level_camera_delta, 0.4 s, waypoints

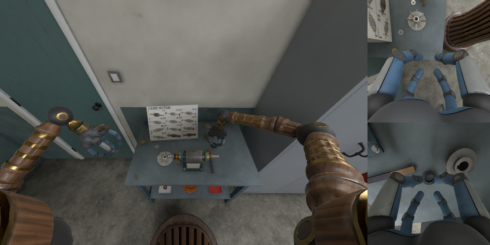R 257 825 581, 0 100 0, 87 0 50, 48, tips 0 -33 179, 33 0 179, 0 34 179, -33 0 179. L -398 610 376, 42 91 0, 67 -31 -67, 48, tips 0 34 179, 34 0 179, 0 -34 179, -34 0 179. Base. Head 0 46. Camera 894, 0 72 69, 100 0 0

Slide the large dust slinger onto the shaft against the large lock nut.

R500546500500500500501i500500500m500500500r501500500 L500500500500500500501i500500500m500500500r500500500 B500500500 E499501
